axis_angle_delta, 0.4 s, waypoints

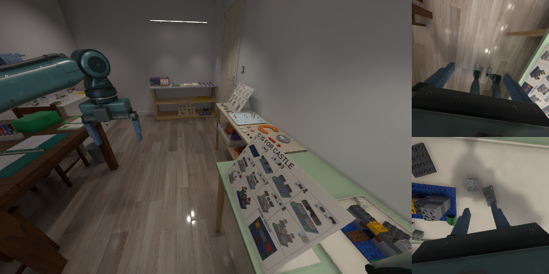R 77 -657 95, 0 -1 -100, -96 -28 0, 46. L 533 184 345, 0 0 -100, 0 -100 0, 110. Base. Camera 118 -17 570, 85 -16 -51, -19 -98 0

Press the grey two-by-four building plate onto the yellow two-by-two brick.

right position: -2.9 -0.6 -3.9; rotation: 0.03 0.04 1.00 5.7
left position: 0.0 0.0 0.0
base: 0.0 0.0 0.0
